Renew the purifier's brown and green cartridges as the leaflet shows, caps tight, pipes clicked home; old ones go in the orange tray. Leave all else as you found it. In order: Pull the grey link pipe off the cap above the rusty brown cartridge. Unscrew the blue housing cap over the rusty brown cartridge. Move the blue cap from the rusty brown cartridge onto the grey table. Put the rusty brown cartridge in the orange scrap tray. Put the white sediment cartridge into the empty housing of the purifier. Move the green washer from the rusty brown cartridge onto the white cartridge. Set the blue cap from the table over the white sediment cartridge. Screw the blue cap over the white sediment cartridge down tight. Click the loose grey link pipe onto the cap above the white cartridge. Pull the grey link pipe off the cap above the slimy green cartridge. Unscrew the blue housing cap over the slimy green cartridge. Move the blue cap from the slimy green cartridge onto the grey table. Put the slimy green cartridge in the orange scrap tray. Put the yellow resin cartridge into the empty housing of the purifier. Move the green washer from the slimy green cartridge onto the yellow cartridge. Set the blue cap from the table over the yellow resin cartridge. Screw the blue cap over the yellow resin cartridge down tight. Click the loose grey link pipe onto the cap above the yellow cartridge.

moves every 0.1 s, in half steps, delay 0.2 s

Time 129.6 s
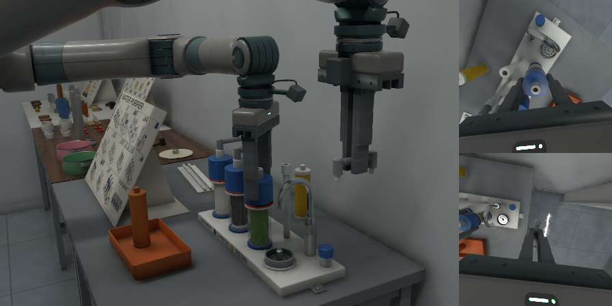C515 R544556420500600500543500410009e474480371 L511583472500600500458500409057e462518541

L498496502500376500500
L498496502500370500500e498498500
L498496502500368500500
L498496502500366500500
L498498500500366500500
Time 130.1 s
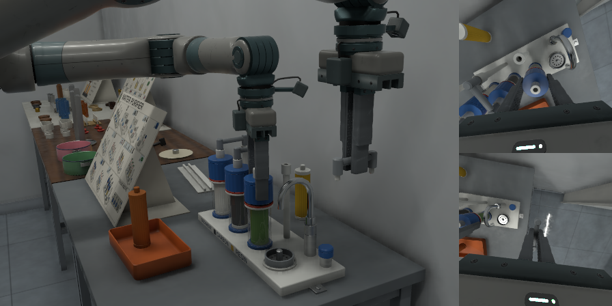C515 R544556420500600500543500410009e474480371 L511583472500600500532500405057e461518542

L498498500500366500500e500500498
L498498500500366500500
L498498502500366500500
L496498502500366500500
Re502508508 L496498502500368500500e502500496
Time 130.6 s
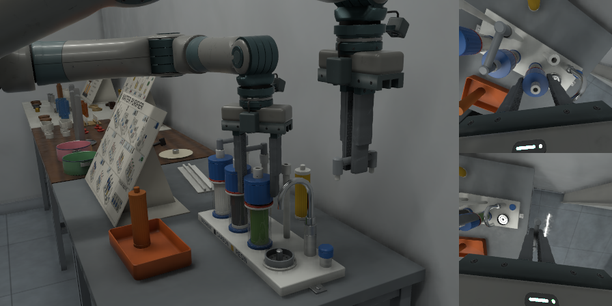C515 R544556420500600500543500410009e474479371 L511583472500600500597500474057e461518542

L496496502500368500500
L496496502500366500500
L496496502500366500500e503500492
L496496500500366500500
L496496500500366500500
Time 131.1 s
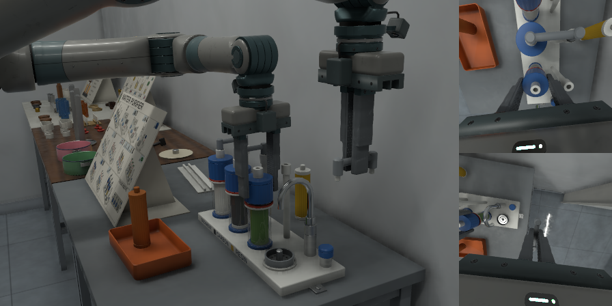C515 R544556419500600500543500410009e474479371 L511583472500600500576500565057e461518542

L496496500500366500500e502498494
L496496500500366500500
L496496502500368500500
L496498502500368500500
L496498502500366500500e500500498
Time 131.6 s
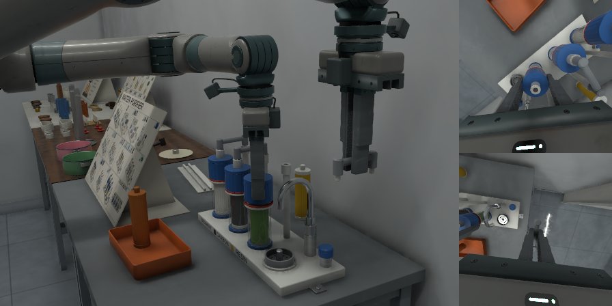C515 R544556420500600500543500410009e474480371 L511583472500600500488500599057e462517541

L496498502500366500500
L496498500500366500500
L496498500500366500500
L496498500500390500510e500500498
L496498500500432500508
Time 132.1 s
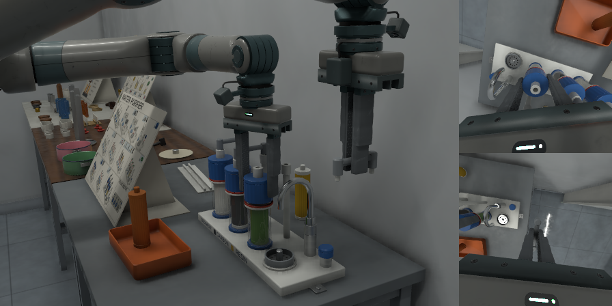C515 R544556420500600500543500410009e474480371 L511583472500600500411500546057e462517541

hold
L500496502500490500500
L500498502500520500500
L498498502500564500500
L498498500498602500500
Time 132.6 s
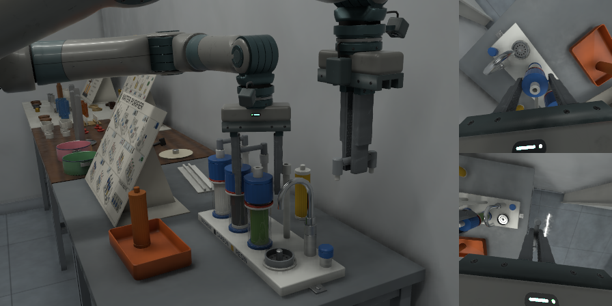C515 R544556420500600500543500410009e474480371 L511583472500600500400500509065e462516541

L498498500498624500500e502504496
L498498500500632500500
L498498502500634500500
L496498500500634500500
L498498500500632500500e500504498
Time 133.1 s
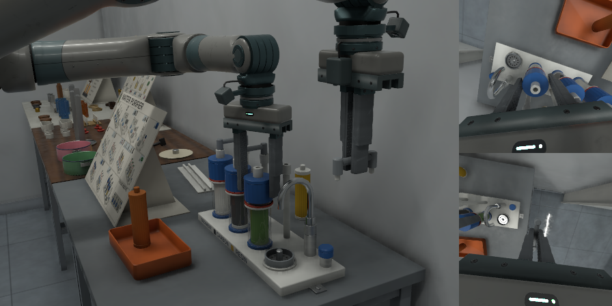C515 R544556420500600500543500410009e474479371 L511583472500600500434500575065e462517541

L498498500500632500500
L498498502500634500500
Re502508508 L496498500500634500500e500500498
L498498500500634500500
L498498500500632500500
